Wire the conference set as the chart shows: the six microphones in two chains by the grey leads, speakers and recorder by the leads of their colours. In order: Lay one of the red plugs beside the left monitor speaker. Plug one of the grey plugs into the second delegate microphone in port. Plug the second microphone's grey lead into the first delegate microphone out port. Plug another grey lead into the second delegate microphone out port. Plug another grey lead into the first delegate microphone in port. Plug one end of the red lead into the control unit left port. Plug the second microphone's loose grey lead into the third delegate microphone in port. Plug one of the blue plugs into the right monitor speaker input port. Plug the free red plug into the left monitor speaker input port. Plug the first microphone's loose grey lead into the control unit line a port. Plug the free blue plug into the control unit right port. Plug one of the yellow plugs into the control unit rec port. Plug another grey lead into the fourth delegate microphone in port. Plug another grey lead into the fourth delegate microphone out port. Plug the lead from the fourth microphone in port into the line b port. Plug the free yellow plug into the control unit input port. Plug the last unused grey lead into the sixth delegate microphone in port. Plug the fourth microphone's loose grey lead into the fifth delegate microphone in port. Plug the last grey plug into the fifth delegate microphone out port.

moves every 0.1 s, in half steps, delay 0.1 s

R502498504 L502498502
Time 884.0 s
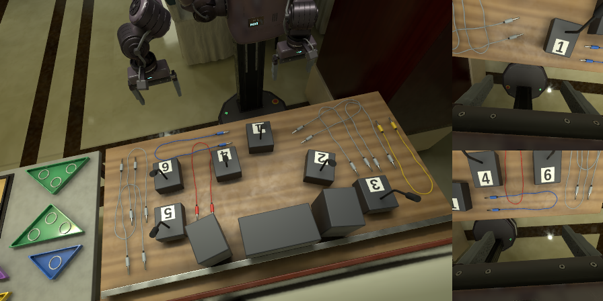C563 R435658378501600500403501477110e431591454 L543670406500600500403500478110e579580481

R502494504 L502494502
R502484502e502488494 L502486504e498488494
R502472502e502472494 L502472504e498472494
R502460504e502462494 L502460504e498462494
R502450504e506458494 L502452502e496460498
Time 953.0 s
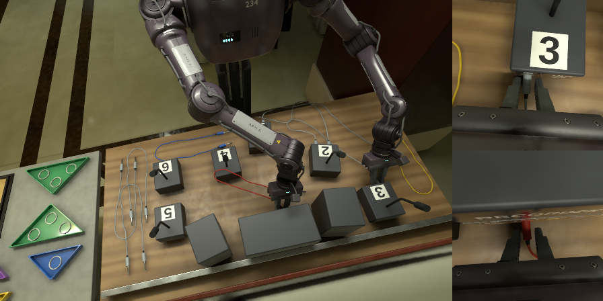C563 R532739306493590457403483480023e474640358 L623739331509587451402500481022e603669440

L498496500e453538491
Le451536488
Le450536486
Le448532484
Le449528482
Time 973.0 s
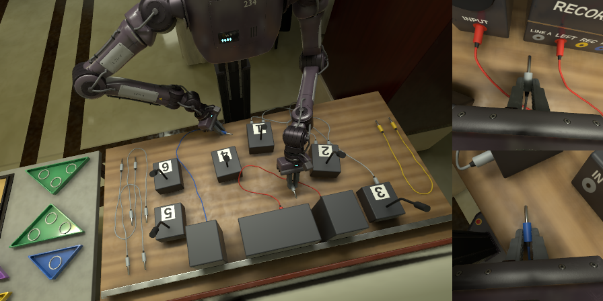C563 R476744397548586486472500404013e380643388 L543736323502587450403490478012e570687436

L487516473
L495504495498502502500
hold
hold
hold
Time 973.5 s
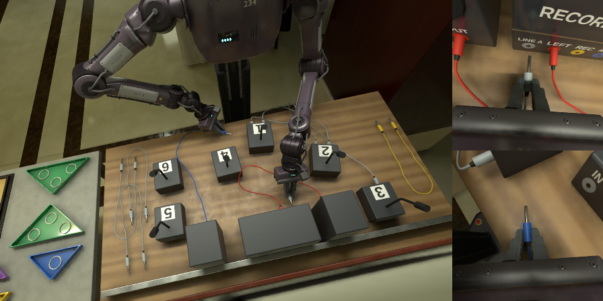C563 R476744397548586486471500404013e380643388 L541739319501586449403489480012e569687433

L506500491
L508500479
L509500475
L507500477
L507498475
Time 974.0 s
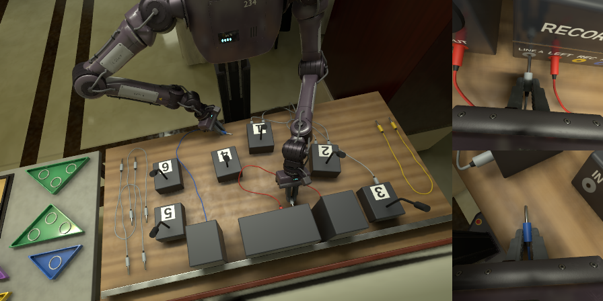C563 R476744397548586486472500404013e380643388 L543739314501586449403489480012e567686428

L506496471
L507498467
L507496463
L509494465
L508494471
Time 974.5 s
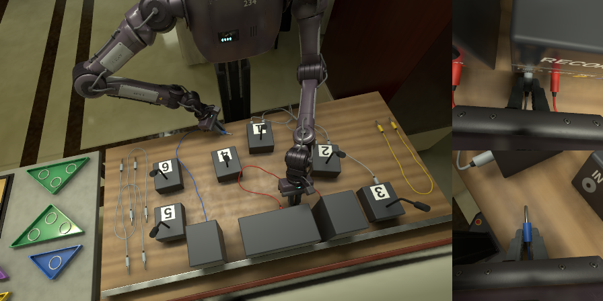C563 R476744397548586485471500404013e380643388 L544739307501587451403490480012e565685421

hold
hold
L507494477
hold
hold
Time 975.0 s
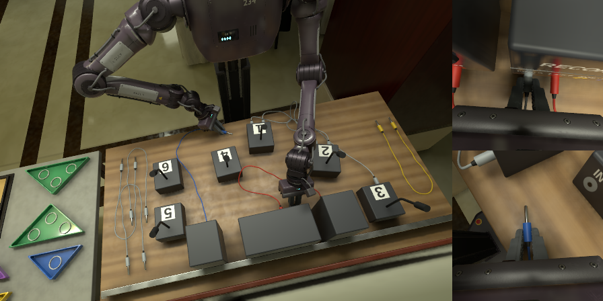C563 R476744397548586485471500404013e380643388 L544739307501588452403490480012e564685420

hold
hold
hold
hold
hold
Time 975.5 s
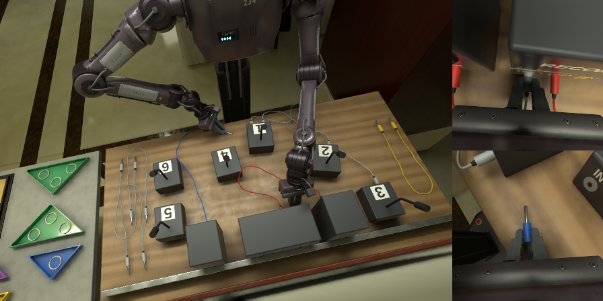C563 R476744397548586486471500404013e380643388 L544739307501588452403490480012e564685420

hold
L502496488492498500510
L500496498
L500496502
hold
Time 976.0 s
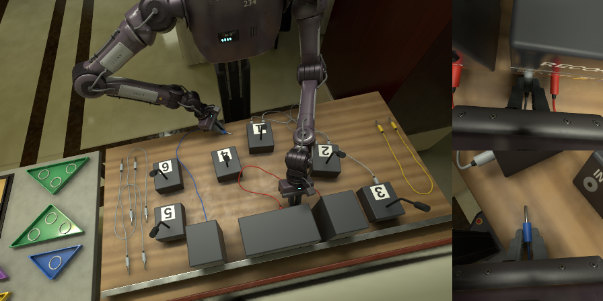C563 R476744397548587486472500404013e380642388 L544739307501587450403490479012e565685422

hold
hold
hold
L502498502
hold
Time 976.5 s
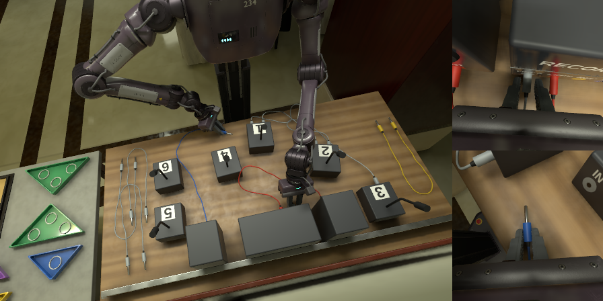C563 R476744397548587486472500404013e380643388 L544739307501586449403489479022e565685423

L502498502
hold
hold
Le509496494
Le529490485
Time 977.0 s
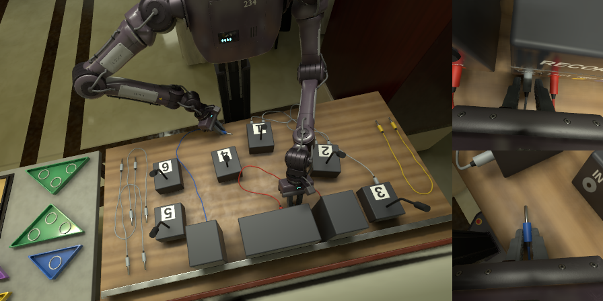C563 R476744397548586486472500404013e380643388 L544739307501586449403489480022e566685422

Le543482478
Le548478473
Le549474469
Le545470468
Le544466466
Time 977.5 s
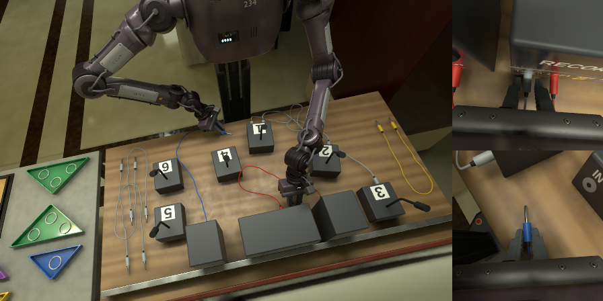C563 R476744397548587486472500404013e380643388 L544739307502586449403489479022e579679416

Le540464463
Le536460462
L500498502e533458460
Le529456459
L502500502e518468471
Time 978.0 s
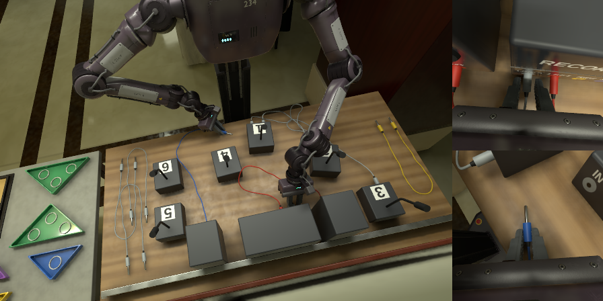C563 R476744397548587486472500404013e380643388 L544739307501586449403489479022e590668406

hold
hold
hold
R493476493500506500500 L498476518502506498506
R485448481500512500500 L498456540503514496500
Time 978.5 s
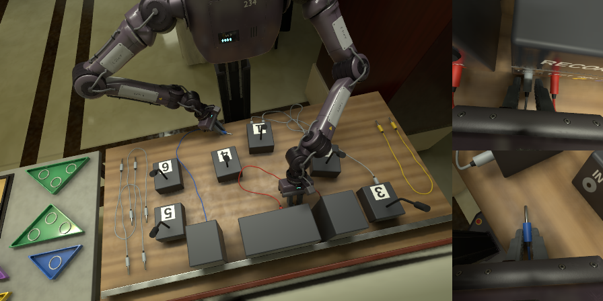C563 R475743396548587485470500405013e379641389 L544737309501586450402490481022e592666406

R479426463500518500500 L505452566501528496500
R476418446500524500500 L510460592501542496500
R476426428501524504500 L517470601500552498500e575458562
R479442412500522508500 L520480606500558500500
R483452403502520511500 L524486605500560500500
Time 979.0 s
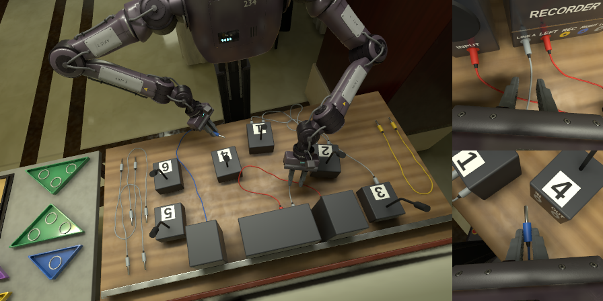C563 R469724379541588477451500413013e371625396 L547727332483587453402493521028e610657421

R483458401504518513500 L528488604500560500500
R483458401505518515500 L535486601500560500500
R485454403507516516500e530494433 L543484600500560500500
R490450408509514518500e538494420 L554482596500560500500
R494448409510514520500e554494413 L564484590500560500500
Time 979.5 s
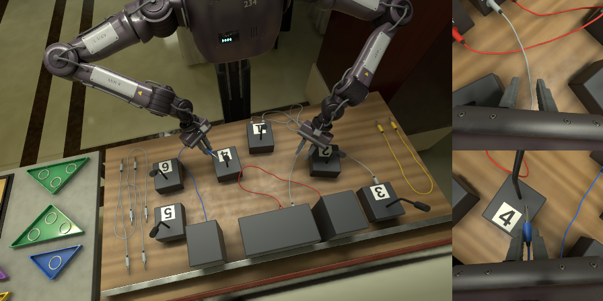C563 R465711352526594476439496421013e377623383 L557723359461587469429493570028e623638440

R503446411514514521500e563490407 L572488580500560500500
R513446413515516519500e576480407 L580494569500560500500
R529452416513520519500e592462404 L588500560498560500500
R544460421509524518500e611446406 L591504555498560500500
R565476431503530517500e629442416 L595508547498560500500
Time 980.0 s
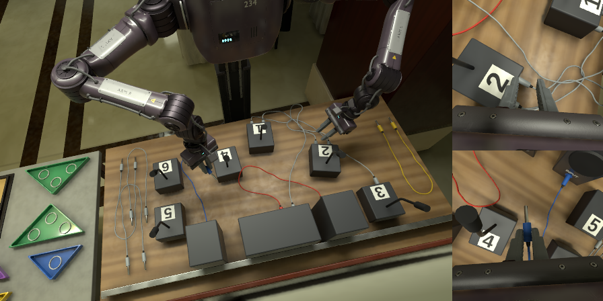C563 R471697327505599484427493432013e399614359 L580722377451587493478495597028e626626447

R579496442497534516500e642444430 L594512541496558499500
R585516454491532513500e649454448 L595516537496560499500
R585532464484530509500e641470467 L591514532498560500500
R570544477480522506500e618498481 L575512523498552500500e492524447
R552550486478514506500 L562510518498546500500e492514447
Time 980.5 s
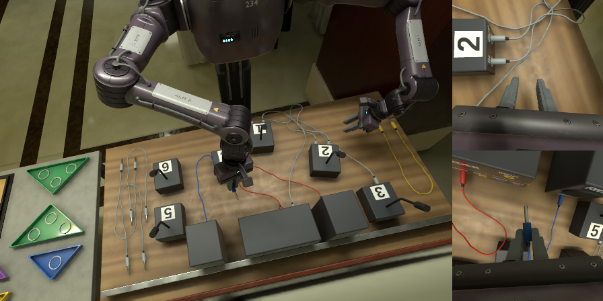C563 R493703315488596476412478457013e436605346 L605726386453587517530498595028e625631438

R540556492477508504500 L554510515498544500500e494498440
R536564495477504504500 L555510513498544500500e494484429
R533570496475504503500e566562505 L559508510498544500500e491482425
R531580498473504503500 L566510509500548500500e481490421
R527592499471506502500e564588519 L567512509500554500500e474496417
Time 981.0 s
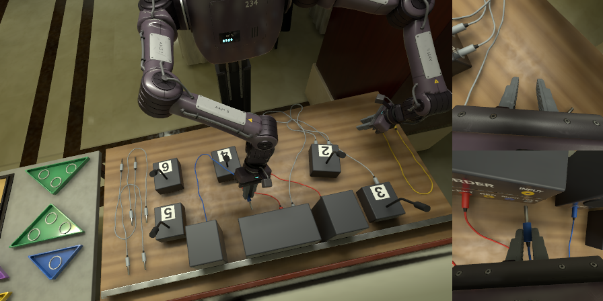C563 R504721312482588456411466469013e455619347 L622729389463586534567500574028e623628422

R523590498476508499500e548600526 L566510507498558500500e471492419
R516576501482510498500e529596528 L565510503498560500500e465496422
R506552501488508498500e518568524 L561510500500560498500e463506431
R499522504494504499500e508532512 L559510500500560498500
L551508500500554500500
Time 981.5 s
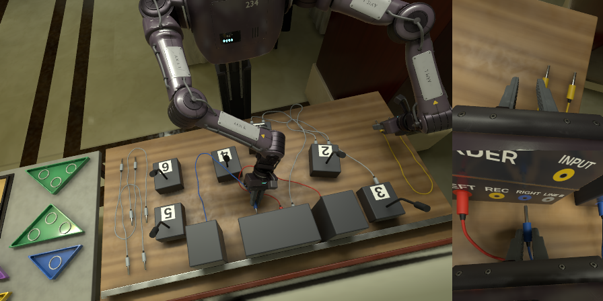C563 R508738312479580444409463481013e462638352 L640733389486587548596500527028e615627404

R497498504 L540506502500544500500
L526504503500530500500
hold
hold
L495498503500500498500
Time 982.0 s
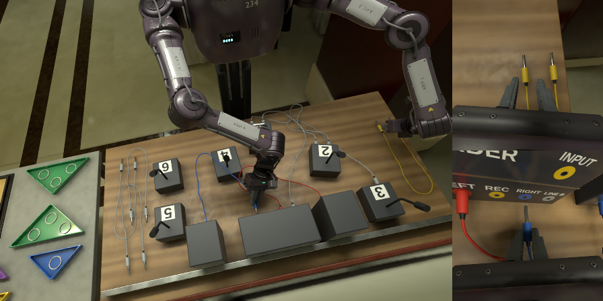C563 R508738312479580444409463481013e462638352 L647734389497587550600501504028e613628402

hold
hold
hold
hold
L493496507
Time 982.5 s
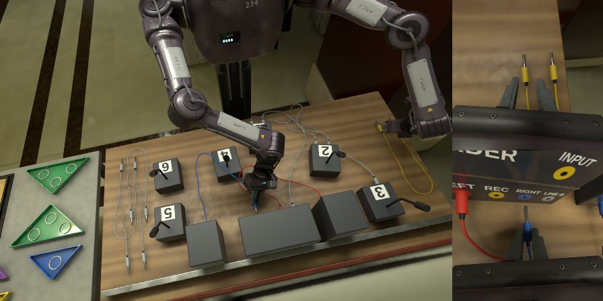C563 R508738312478580444409463481013e462638352 L647734389498586550600500504028e613628401

R495498503
hold
hold
hold
R500498490 L496510509
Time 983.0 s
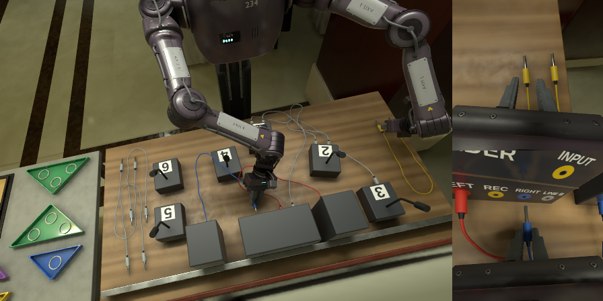C563 R508738312479580444409463481013e461638352 L646734389498586550600500504028e614627402

R504498480e505508505 L495524515
R504498478e503514507 L494538519498502500500
R502498478 L495544517498502500488
R503498474 L495534515
R504496468 L495520507500502500472
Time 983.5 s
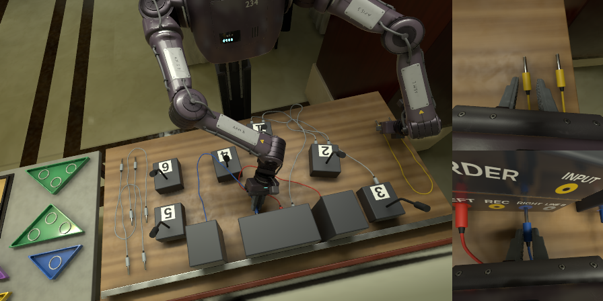C563 R509739306478580445409463481013e462639353 L646744393498587550600500504028e612633402

R505498466
R505498464 L495500503
R505498464
R504498470
R503496476
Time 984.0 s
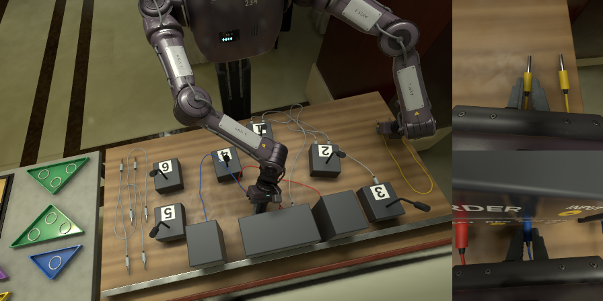C563 R510739301478581446409462481013e465640355 L645745393499587550600500503012e611634402

hold
R501496476
hold
R500496478495500497510 L498496500500496500500
R500496488 L492482498498486500500
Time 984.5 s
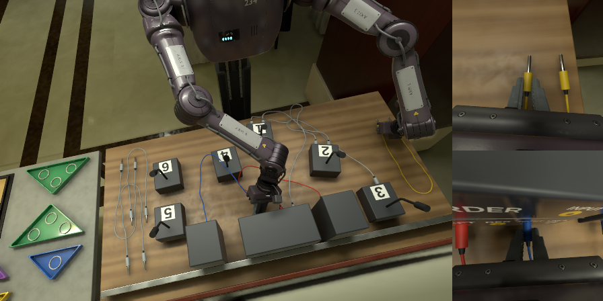C563 R510739301478581446409462481013e465640355 L645745393498587550600500504012e611635401

R498496498 L483464495494472499500
R498496500 L467448493492458500500
R495496513 L454438497492448500500
R497474526500500498500 L440442496494444499500
R496452538504502499500 L428450492494442499500
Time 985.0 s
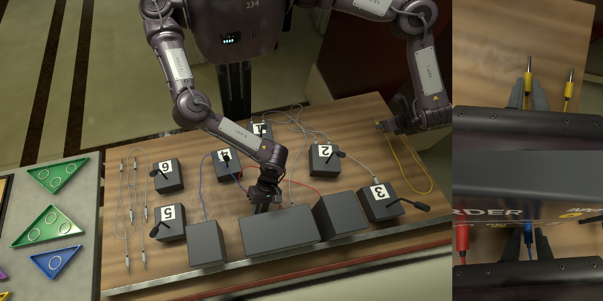C563 R511737302479581445409463481023e462639353 L636732391480590540590501543012e621624415

R485432546513502498500e473464480 L417462486496442497500
R471420545519502498500e456452475 L410472482500442498500
R454414538523500498500e444440475 L403478477502442500500
R441416531527496499500e437422477 L401484474500442500500
R436418526525490497500e428404484 L399488474500442500500
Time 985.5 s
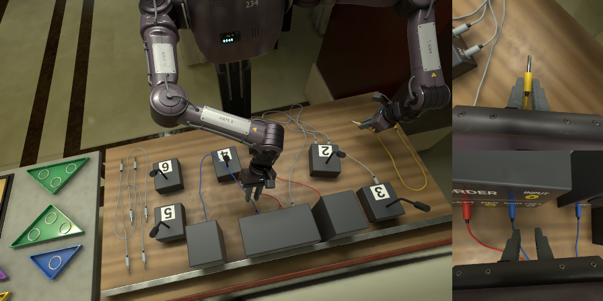C563 R502716312480589459409468475023e448624346 L612725385464591523555500584012e626621430

R432420525523482496500 L398490471502442500500
R427424526520472494500e400406509 L398494468502442500500
R426428524516464491500e383414524 L399496464500442500500
R424430526515456489500e365446541 L400496460500442500500
R423438528511450486500e354474559 L400500458502442500500
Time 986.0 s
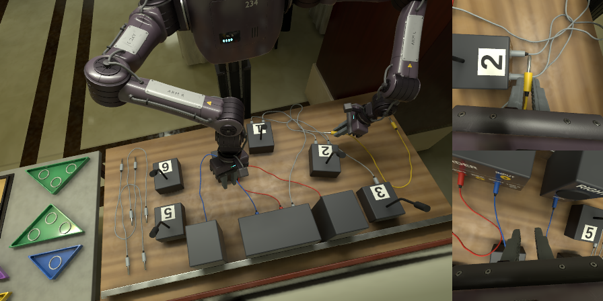C563 R483695319497596471419481445023e417602351 L585724375457590503503499600012e626621436

R425446528509444484500e359492574 L403502452500442502500
R427456530509442484500e371512584 L408502449500442502500
R426466532507442485500 L413504444500442502500
R424478536507442487500 L416506440500442502500
R423488540506442491500 L421506437502442502500
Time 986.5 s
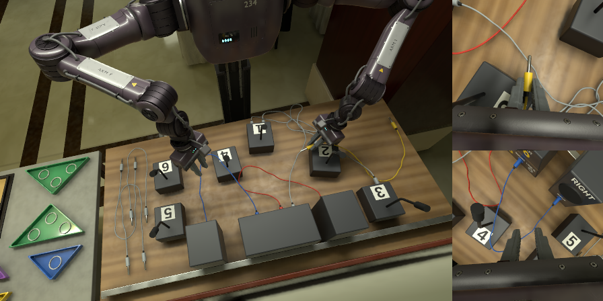C563 R462684327523596484457495410023e383605375 L560725360461590480451498587012e624627428

R422500544505442493500 L426506432502442502500
R419512549505440495500 L431508425502442500500
R416520553505440497500 L434510422500442502500e454538415
R416530553503440496500 L436510420500442502500
R416538553503440496500 L440512421499442504500
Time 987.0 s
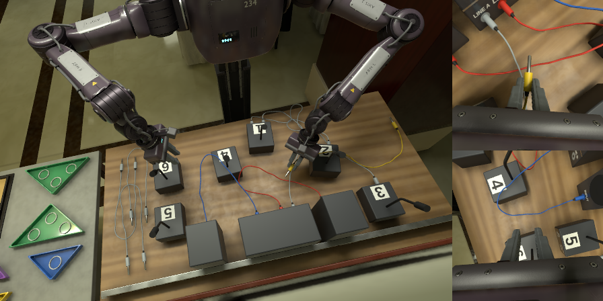C563 R440688340532595504512500401023e371612394 L541728339475590463413495548012e614638408

R418546553502440498500 L444516422499442504500
R419552547500440498500 L444518424497442504500
R420558541500440498500 L440524431495442505500
R424562534502440498500 L440532441493444507500e408546451
R428564522505440497500 L449532459493454505500
